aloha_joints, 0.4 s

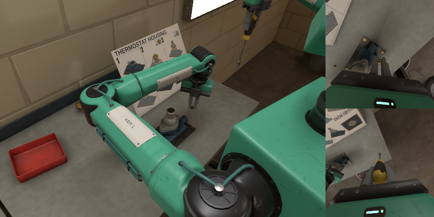R joints 118 62 -91 97 107 -111 -141, 539 -396 363, 0 0 -100, -1 -100 0, 33. L joints 84 8 -84 101 -96 96 43, 477 -87 123, 0 0 -100, -75 -66 0, 9. Torso joints 598. Base. Camera -11 444 738, 58 -46 -67, -57 -82 6
[1.461, 0.133, -1.470, 1.754, -1.670, 1.678, 0.756, 0.08, 2.057, 1.076, -1.592, 1.696, 1.863, -1.941, -2.455, 0.30, 0.598, 0.000, 0.000, 0.000]

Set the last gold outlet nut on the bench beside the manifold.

[1.384, -0.016, -1.583, 1.627, -1.771, 1.567, 0.400, 0.00, 2.058, 1.075, -1.591, 1.697, 1.864, -1.941, -2.452, 0.21, 0.598, 0.000, 0.000, 0.000]
